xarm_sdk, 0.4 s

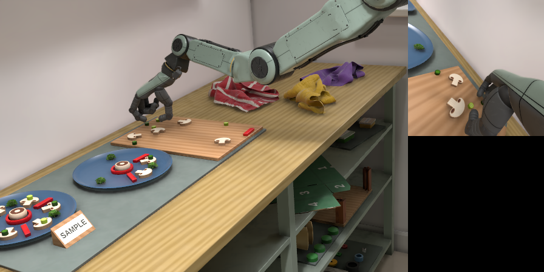R 857 -119 40, 2 1 -100, 93 36 2, 22, tips 22 28 129, 23 85 130, 8 52 90, -14 49 80. Base. Camera -275 1278 627, 53 -78 -34, -84 -53 -10
arm.set_servo_cartesian([857.1, -118.7, 39.6, 178.8, -0.1, 111.3])
arm.set_gripper_position(160)
arm.move_thumb(22.1, 27.7, 128.7)
arm.move_index(22.5, 84.9, 130.4)
arm.move_middle(8.3, 52.1, 89.6)
arm.move_ring(-13.7, 48.7, 79.8)
base.move(0.0, 0.0, 0.0)

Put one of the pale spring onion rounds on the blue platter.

arm.set_servo_cartesian([856.2, -115.7, 33.6, 178.7, 0.1, 111.2])
arm.set_gripper_position(118)
arm.move_thumb(22.1, 32.2, 128.7)
arm.move_index(22.5, 80.9, 130.4)
arm.move_middle(8.3, 52.1, 89.2)
arm.move_ring(-13.7, 48.7, 80.0)
